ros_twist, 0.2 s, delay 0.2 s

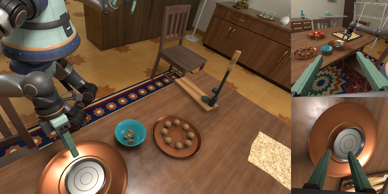R 363 -563 854, 31 -24 -92, 71 -59 39, 40. L 404 64 1112, 2 -97 -23, -98 -6 17, 80. Camera 542 -806 1362, 5 73 -69, 99 7 15

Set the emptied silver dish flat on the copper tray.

right_twist: {linear: {x: -0.003, y: 0.000, z: 0.037}, angular: {x: -0.02, y: -0.03, z: 0.00}}
right_gripper: {position: 0.080}
left_twist: {linear: {x: 0.000, y: 0.000, z: 0.000}, angular: {x: 0.00, y: 0.00, z: 0.00}}
left_gripper: {position: 0.080}
